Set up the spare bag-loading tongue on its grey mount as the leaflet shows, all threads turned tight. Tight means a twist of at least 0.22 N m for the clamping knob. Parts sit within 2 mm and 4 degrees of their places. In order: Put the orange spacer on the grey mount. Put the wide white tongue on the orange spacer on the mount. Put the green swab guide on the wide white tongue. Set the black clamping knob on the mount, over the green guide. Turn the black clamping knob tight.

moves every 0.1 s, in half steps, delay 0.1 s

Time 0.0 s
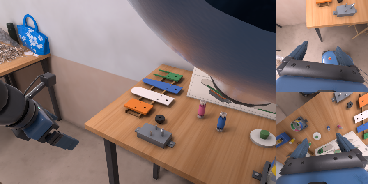C532 R568564378500600500437500578094e533531311 L449599358529582550569518430094e356527323

hold
B500501500
B499504498
B498507496
B498511495
B497514494
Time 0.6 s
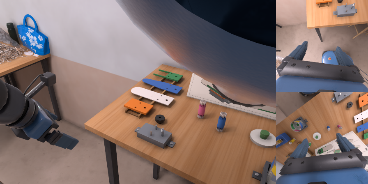C532 R567564378500600500438500578094e532531311 L449599359529582549569518430094e355527324

B496518492
B496521490
B496524489
B495527488
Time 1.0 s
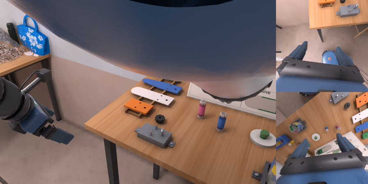C532 R563564381500600500440500580094e527531314 L444599364530582549567518428094e350527332

B494530487
B493532485
B493535484
B493538483
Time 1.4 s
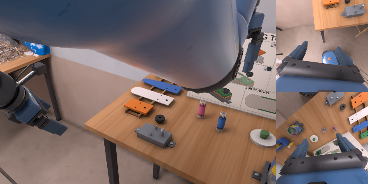C532 R558564385500600500443500582094e518531320 L438599373532582547564518425094e343527345

B493540482
B492542480
B492544480
B491545479
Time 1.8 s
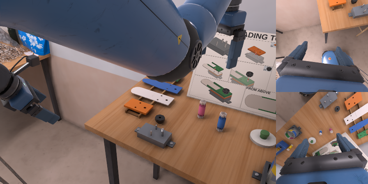C532 R551564390500600500447500585094e507531328 L431599384535582546560518422094e333527362

B491546479
B491547478
B491548478
B491549477
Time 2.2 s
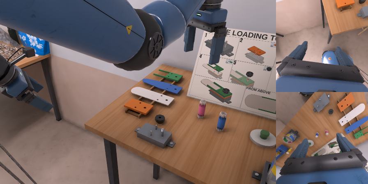C532 R541564397500600500454500589094e495531338 L421599401538582543554518418094e323527384

B491550477
B491550478
B491549478
B491548478
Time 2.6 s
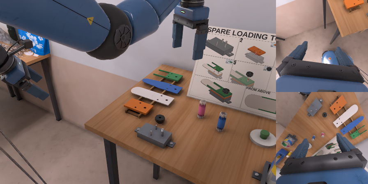C532 R533564406500600500460500592094e482531350 L414599418541582540548518414094e315527408

B491548478
B491547478
B491546479
B491544480
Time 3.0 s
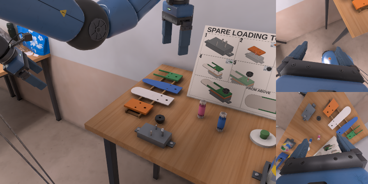C532 R525564414500600500467500594094e471531362 L407599434544582537542518411094e308527431

B492543480
B492541481
B492539482
B493536483
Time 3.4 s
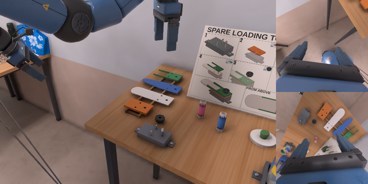C532 R519564422500600500472500596094e461531373 L402599450546582534537518409094e303527453

B494534484
B494531486
B494528487
B495525488
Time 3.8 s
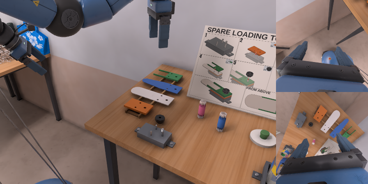C532 R514564429500600500477500597094e454531383 L399599462547582532532518407094e300527470

B496523490
B496520492
B496516493
B497512494
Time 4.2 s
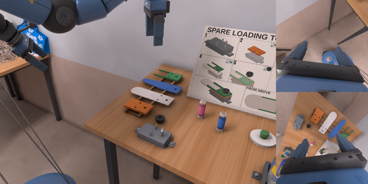C532 R511564434500600500480500598094e450531390 L397599471548582531529518406094e298527482

B498509495
B499505497
hold
hold
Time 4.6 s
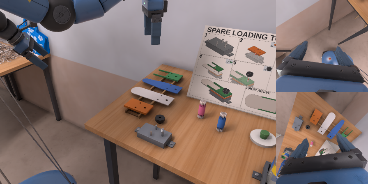C532 R510564436500600500482500598094e448531392 L396599474549582530528518406094e298527487

L500502496498494502500e541508568
L500504498498486502500e582518617
L502504502498484502500e567522574
L502508500496480504500
